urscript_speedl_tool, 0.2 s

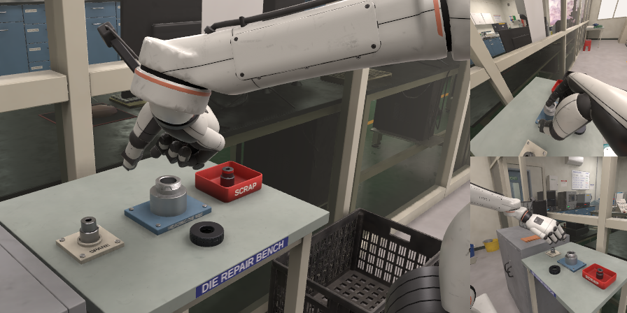R -133 307 764, -52 77 37, 57 -1 82, 22, tips 22 36 176, 22 97 179, 9 62 105, -14 57 94, -30 56 84. Camera 453, 2 37 93, 100 -4 0

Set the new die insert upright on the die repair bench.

speedl(in_tool([-0.006, -0.230, 0.035, 0.31, -0.01, -0.37]), a=5)
rq_move(213)
set_thumb([0.000, 0.000, 0.000])
set_index([0.000, 0.000, 0.000])
set_middle([0.000, 0.000, 0.000])
set_ring([0.000, 0.000, 0.000])
set_little([0.000, 0.000, 0.000])
